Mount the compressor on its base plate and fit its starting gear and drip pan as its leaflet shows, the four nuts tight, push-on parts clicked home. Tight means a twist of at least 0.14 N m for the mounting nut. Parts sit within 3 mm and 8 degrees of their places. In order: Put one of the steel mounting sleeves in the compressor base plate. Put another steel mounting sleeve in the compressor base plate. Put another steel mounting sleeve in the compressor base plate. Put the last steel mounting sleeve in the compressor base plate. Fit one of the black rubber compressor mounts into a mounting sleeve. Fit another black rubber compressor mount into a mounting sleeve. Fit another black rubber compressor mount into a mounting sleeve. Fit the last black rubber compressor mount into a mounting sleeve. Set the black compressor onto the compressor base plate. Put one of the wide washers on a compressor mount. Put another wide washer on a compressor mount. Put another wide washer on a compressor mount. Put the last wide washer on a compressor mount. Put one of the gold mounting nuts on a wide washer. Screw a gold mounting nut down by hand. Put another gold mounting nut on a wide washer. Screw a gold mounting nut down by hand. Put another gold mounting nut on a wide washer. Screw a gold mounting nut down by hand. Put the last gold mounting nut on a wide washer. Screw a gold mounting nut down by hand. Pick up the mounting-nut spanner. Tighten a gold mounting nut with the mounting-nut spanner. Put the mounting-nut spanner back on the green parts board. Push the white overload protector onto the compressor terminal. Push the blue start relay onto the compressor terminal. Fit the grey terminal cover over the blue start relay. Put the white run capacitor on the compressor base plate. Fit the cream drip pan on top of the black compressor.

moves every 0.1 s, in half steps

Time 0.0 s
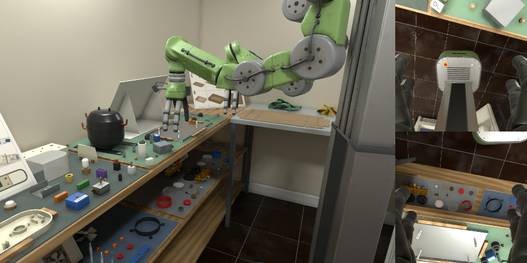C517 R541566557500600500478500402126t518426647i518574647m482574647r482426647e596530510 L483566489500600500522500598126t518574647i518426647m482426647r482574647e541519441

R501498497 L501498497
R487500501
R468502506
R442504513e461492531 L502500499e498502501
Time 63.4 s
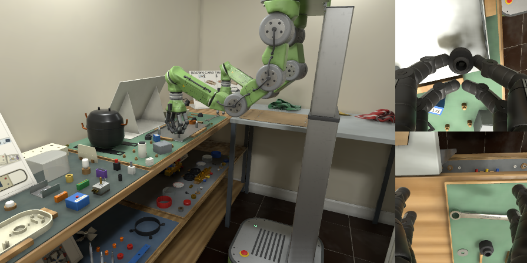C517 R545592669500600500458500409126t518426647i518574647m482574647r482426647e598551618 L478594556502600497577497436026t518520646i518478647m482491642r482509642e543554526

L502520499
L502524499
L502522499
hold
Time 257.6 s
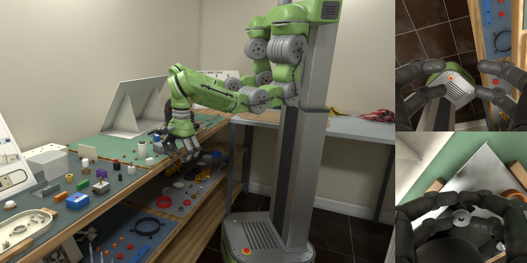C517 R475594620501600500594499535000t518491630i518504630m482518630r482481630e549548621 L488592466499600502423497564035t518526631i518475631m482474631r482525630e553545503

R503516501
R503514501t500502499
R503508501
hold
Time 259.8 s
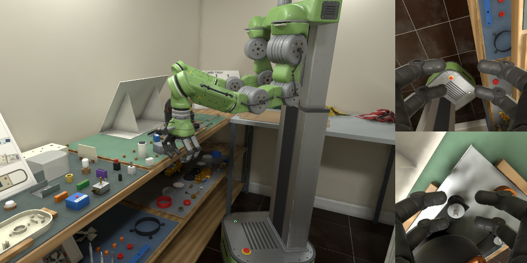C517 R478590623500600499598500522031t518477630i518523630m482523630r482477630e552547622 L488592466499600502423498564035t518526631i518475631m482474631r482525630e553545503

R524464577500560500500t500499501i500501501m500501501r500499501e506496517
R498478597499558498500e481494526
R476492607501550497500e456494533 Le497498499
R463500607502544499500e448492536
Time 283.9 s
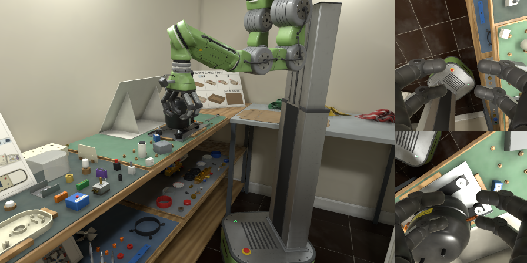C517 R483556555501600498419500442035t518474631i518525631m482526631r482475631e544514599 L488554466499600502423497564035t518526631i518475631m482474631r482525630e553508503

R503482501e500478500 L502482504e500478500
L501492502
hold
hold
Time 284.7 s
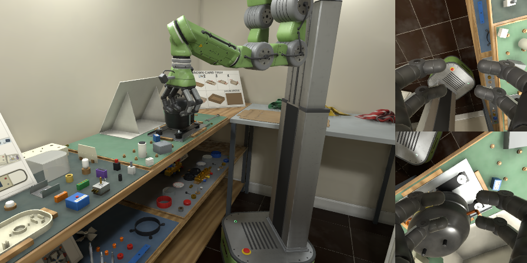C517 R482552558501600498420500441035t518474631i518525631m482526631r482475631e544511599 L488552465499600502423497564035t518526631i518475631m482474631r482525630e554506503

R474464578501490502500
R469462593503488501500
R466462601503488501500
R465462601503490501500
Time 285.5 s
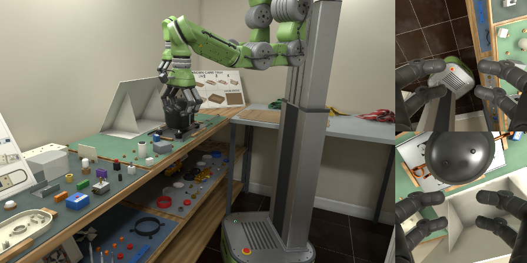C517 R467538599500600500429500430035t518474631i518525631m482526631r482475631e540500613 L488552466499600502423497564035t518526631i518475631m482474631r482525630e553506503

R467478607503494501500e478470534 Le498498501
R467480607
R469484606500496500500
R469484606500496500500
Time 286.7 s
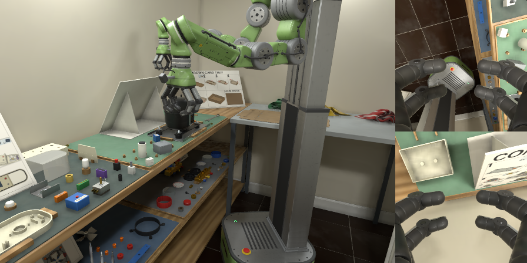C517 R451534668501600499444500417035t518474631i518525631m482526631r482475631e522487641 L488552466499600502423497564035t518526631i518475631m482474631r482525630e554505503

R502512582501482502500
R507510558502488504500
R506506528503494503500
R503502507503498501500
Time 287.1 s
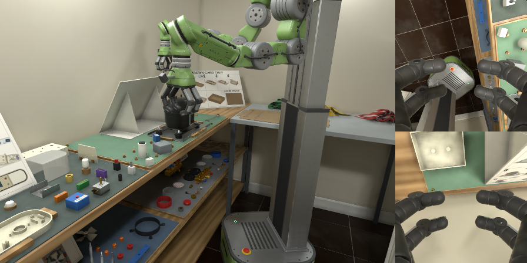C517 R451536679500600500451500413035t518474631i518525631m482526631r482475631e521486648 L488552466499600502423498564035t518526631i518475631m482474631r482525630e554505503

hold
hold
hold
hold
R504498498
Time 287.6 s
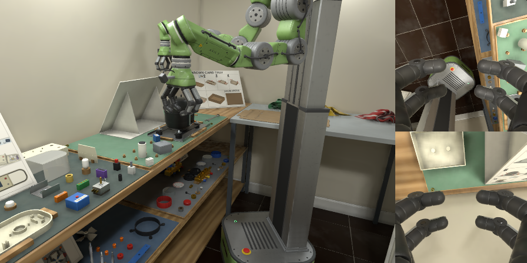C517 R451536678500600500451500413035t518474631i518525631m482526631r482475631e521486647 L488552466499600502423498564035t518526631i518475631m482474631r482525630e554505503

hold
hold
hold
R504500498e498502501 L502502499e497504499
R504508498e498510501 L502508499e497512499
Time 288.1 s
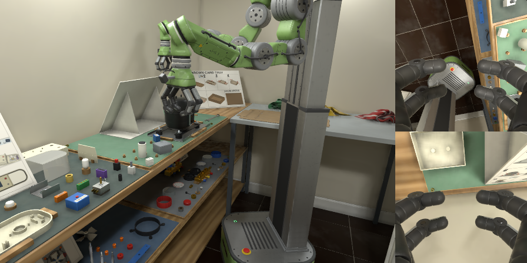C517 R451536678500600500450500413035t518474631i518525631m482526631r482475631e521487647 L488552466499600502423498564035t518526631i518475631m482474631r482525630e554506503

R502518499e496520502 L503518501e497520499
R502528499e496528502 L504530500e497528499
R503538501e498536501 L503540501e497536499
R504542500e498542501 L502542499e497540499
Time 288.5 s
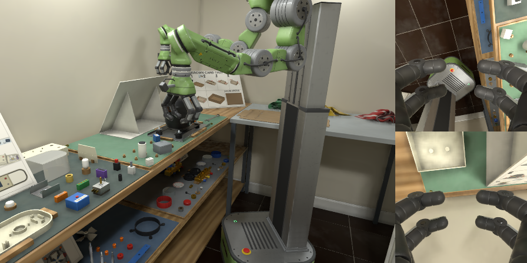C517 R451544678500600500450500413035t518474631i518525631m482526631r482475631e521493647 L488560466499600502423498564035t518526631i518475631m482474631r482525630e554511503

R504542498e498542501 L502542499e497542499
R502540499e497540499 L502540499e497542499
R502540499e496540502 L502540499e497542499
R502540499e496542502 L502540499e497542499
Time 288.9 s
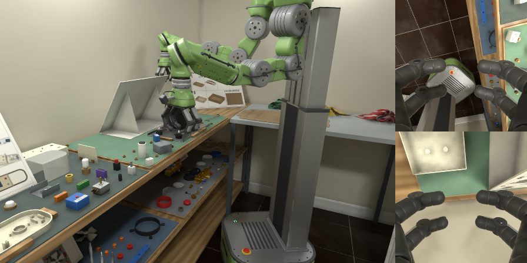C517 R451553678500600500450500413035t518474631i518525631m482526631r482475631e521502647 L488569466499600502423498564035t518526631i518475631m482474631r482525630e554521503

R502540499e498542501 L504542498e497542499
R504538498e498540501 L504540500e497540499
R504536498e498538501 L503536501e497538499
R503534501e496538502 L502536499e497538499
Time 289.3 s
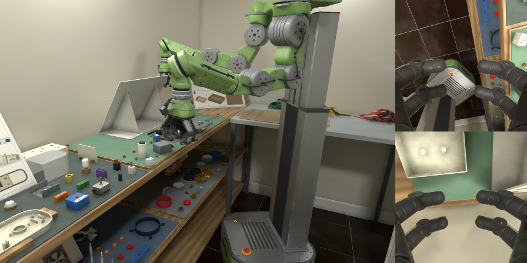C517 R451561678500600500450500413035t518474631i518525631m482526631r482475631e521510647 L488577466499600502423498564035t518526631i518475631m482474631r482525630e554529503

R503538501e496540502 L502540499e497540499
R502538499e498540501 L502540499e497540499
R504538498e497538499 L502536499e497540499
R502538499e498538501 L502538499e497540499
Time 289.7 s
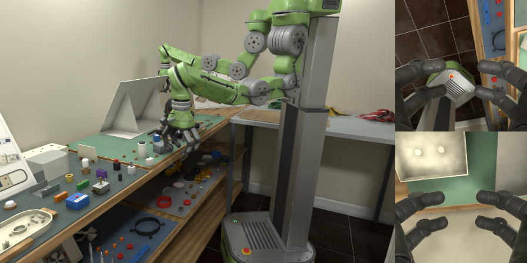C517 R451570678500600500450500413035t518474631i518525631m482526631r482475631e521519647 L488586466499600502423498564035t518526631i518475631m482474631r482525630e554538503

R502536499e496538502 L503538501e497538499
R502536499e496540502 L503538501e497538499
R502538499e498540501 L502538499e497538499
R504538498e498538501 L502538499e497538499
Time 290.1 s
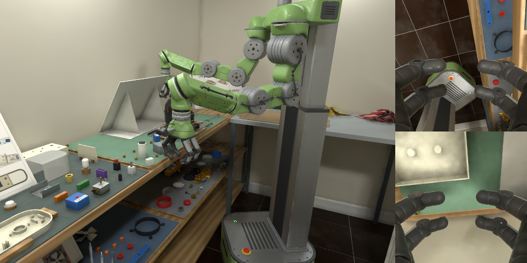C517 R451578678500600500450500413035t518474631i518525631m482526631r482475631e521527647 L488594466499600502423498564035t518526631i518475631m482474631r482525630e554546503

R504534498e498536501 L502534499e497536499
R503534501e498534501 L503534501e497536499
R503532501e496534502 L502532499e497536499
R502534499e498536501 L502534499e497536499
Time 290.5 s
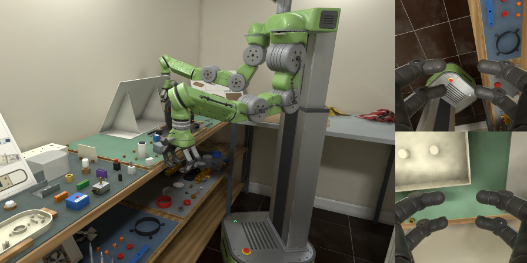C517 R451585678500600500450500413035t518474631i518525631m482526631r482475631e521535647 L488602466499600502423498564035t518526631i518475631m482474631r482525630e554554503

R502530499e498534501 L502530499e497534499
R502522499e496528500 L503524501e497530499
R502510499e496516500 L503512501e496518500
hold
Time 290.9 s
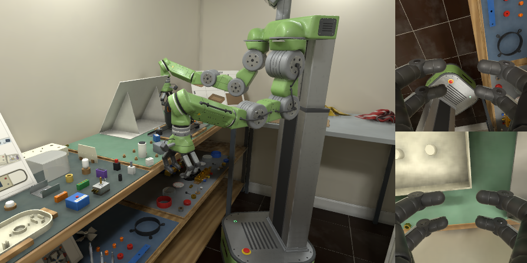C517 R451590678500600500450500413035t518474631i518525631m482526631r482475631e521541647 L488606466499600502423498564035t518526631i518475631m482474631r482525630e554560503

L502500499
hold
Re497502499 Le497502499
hold
R503502516500494500500t500505500i500495500m500495500r500505500
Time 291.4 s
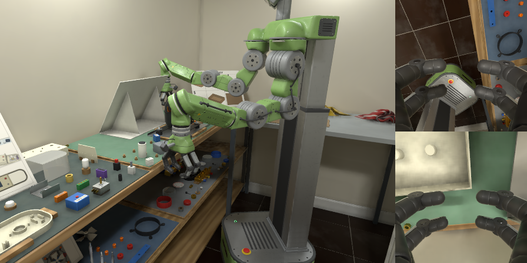C517 R451590678500600500451500413035t518474631i518525631m482526631r482475631e521541647 L488606466499600502423498564035t518526631i518475631m482474631r482525630e553560503

R504506542500484500500
R506512572500476500500i500495500m500495500r500505500e489494538
R505514594500468500500t500498500i500499500m500499500r500501500e483494554 Le497502499
R505516608500462500500t500500499i500496498m500497498r500503498
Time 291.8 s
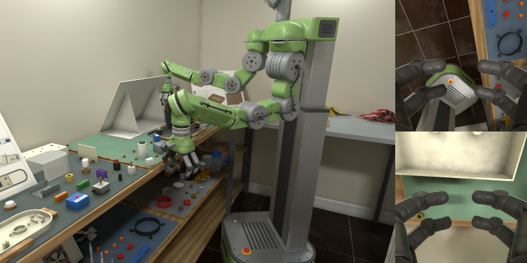C517 R452593695501600499469500405027t518478631i518520631m482521631r482480630e518539655 L488606466499600502423497564035t518526631i518475631m482474631r482525630e553560503

R504514612501460502500t499500500i500499500m500499500r500501500
R505512599502466504500t500501500i500498500m500498500r500501500
R505510575502474504500t500503499i500496499m500496499r500504499
R503504545503484501500t500501500i500499500m500499500r500501500
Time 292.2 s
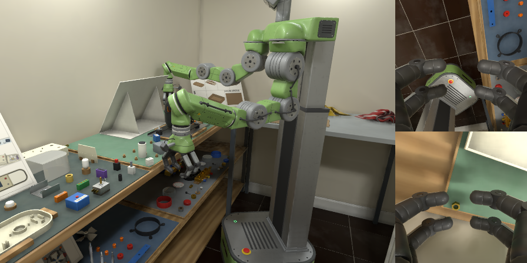C517 R452596714501600499491499400021t518480630i518517630m482518630r482482630e515533668 L488606466499600502423498564035t518526631i518475631m482474631r482525630e553560503

R502500519503492501500t500502501i500502501m500501501r500499501
Ri500503501m500502501
hold
hold
hold
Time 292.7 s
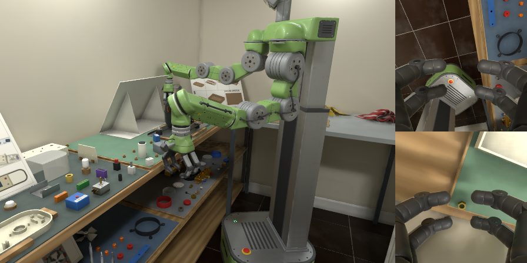C517 R452596715500600500493500400023t518481631i518520631m482519631r482481631e514531669 L488606466499600502423498564035t518526631i518475631m482474631r482525630e553560503

hold
R503498497
hold
R505498496
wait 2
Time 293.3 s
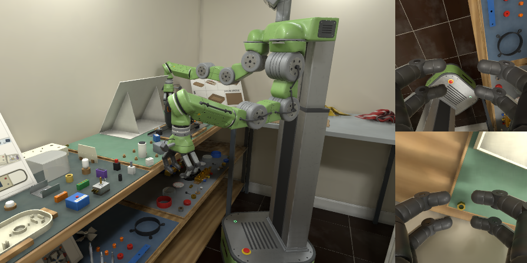C517 R452596715500600500493500400023t518481631i518520631m482519631r482481631e515532669 L488606466499600502423498564035t518526631i518475631m482474631r482525630e553560503

R502516499
R502534499500502500500
R501540497
R502534499501502502500
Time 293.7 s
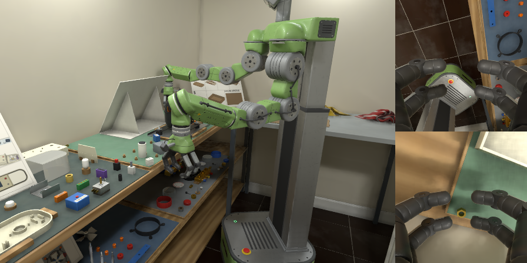C517 R452602715501600500492500400023t518481631i518520631m482519631r482481631e514534669 L488606466499600502423498564035t518526631i518475631m482474631r482525630e553560503

R504522498
hold
hold
hold
Rt500504499i500497500m500497500r500503500
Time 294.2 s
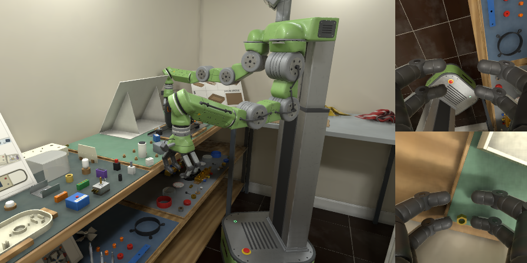C517 R452605715500600500491500400023t518481631i518520631m482519631r482481631e515537669 L488606466499600502423498564035t518526631i518475631m482474631r482525630e553560503

Rt500506499i500495500m500495500r500505500
Ri500495500r500505500
Rt500503500i500495500m500495500r500505500
Rt500502500i500495500m500495500r500505500
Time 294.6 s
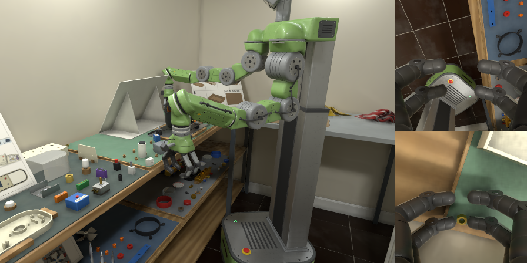C517 R452605715500600500491500400012t518487630i518515631m482514631r482485631e515537669 L488606466499600502423498564035t518526631i518475631m482474631r482525630e553560503

Rt500502500i500495500m500495500r500505500
Rt500503500i500495500m500499500r500501500
Rt500503500i500495499m500500499
Rt500504500i500495500r500500499
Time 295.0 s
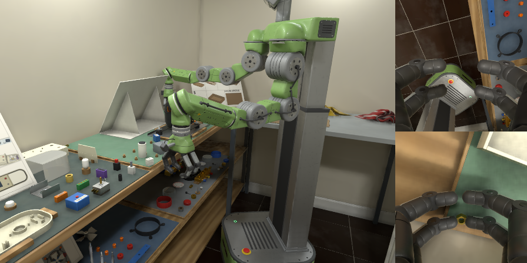C517 R452605715500600500491500400003t518490630i518509631m482513631r482487631e515537669 L488606466499600502423498564035t518526631i518475631m482474631r482525630e553560503

Rt500504500i500495500
Rt500504500
Rt500504500
Rt500500499i500497498m500498499r500503499
Rt500500498i500496497m500497498r500504498
Rt500501498i500495497m500496499r500505498
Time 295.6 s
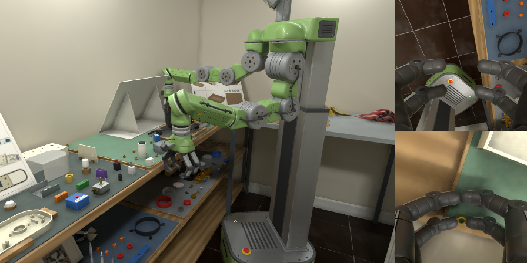C517 R452605715500600500491500400000t518492630i518505631m482513630r482488631e515537669 L488606466499600502423498564035t518526631i518475631m482474631r482525630e553560503

Rm500496499
hold
R503500497
hold
R504496498
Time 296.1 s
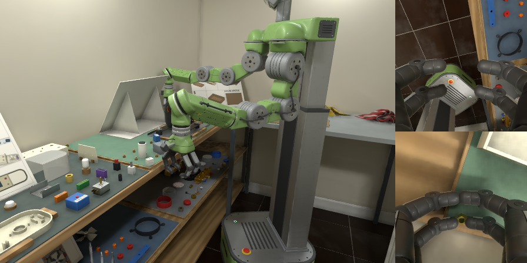C517 R452605715500600500491500400000t518492630i518505630m482512630r482488630e515537669 L488606466499600502423498564035t518526631i518475631m482474631r482525630e553560503

R504488498
R503482497e499498498
R501476497e499500498
R503476497i500497498e497500499
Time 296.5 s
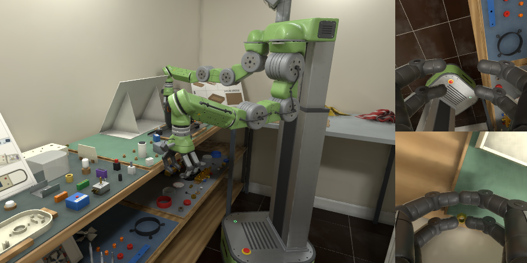C517 R452601715500600500491500400000t518492630i518505630m482512631r482489630e515537669 L488606466499600502423498564035t518526631i518475631m482474631r482525630e553560503

R504482498e498500501 Le497498499
hold
Rt500501499
hold
Re497496499 Le497500499
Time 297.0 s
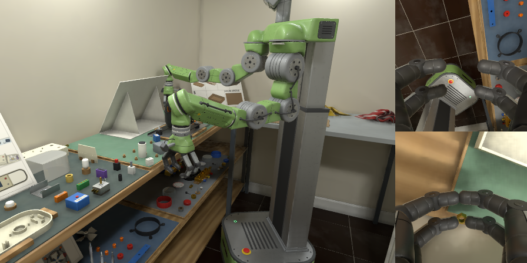C517 R452600715500600500491500400000t518492630i518504630m482512631r482489630e515537669 L488606466499600502423498564035t518526631i518475631m482474631r482525630e553560503

R504488498e497488499 L504490498e497490499
R504472498e497474499 L504474498e497476499
R504454498e497464499 L502458499e497462499
R504450498e497458499 L502452499e495458498
